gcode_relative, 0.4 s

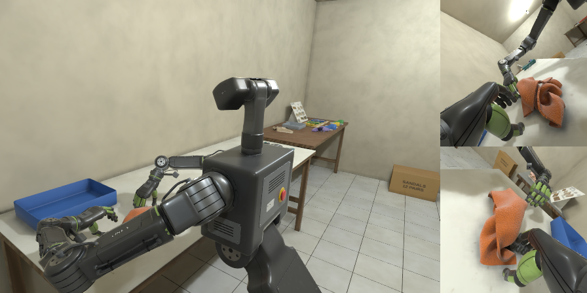R 544 -56 815, 1 2 -100, -3 100 2, 44, tips 16 18 124, 21 77 125, 4 78 125, -13 77 122, -27 79 110. L 507 167 856, 7 -62 -78, -7 78 -62, 45, tips 15 -17 124, 21 -77 125, 4 -77 125, -12 -78 122, -28 -80 109. Base. Camera -318 694 1438, 53 -81 -27, -83 -56 5

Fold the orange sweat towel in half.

T1 G91 G1 X0.3 Y0.1 Z-0.2 A0.0 B0.0 C0.0 S28.1
T1 M100 (thumb) -0.3 -10.7 1.6
T1 M100 (index) 0.0 2.2 0.5
T1 M100 (middle) 0.0 -1.5 0.5
T1 M100 (ring) 0.0 -2.3 0.0
T1 M100 (little) -0.1 -2.4 0.0
T2 G91 G1 X0.0 Y0.0 Z0.0 A0.0 B0.0 C0.0 S45.6
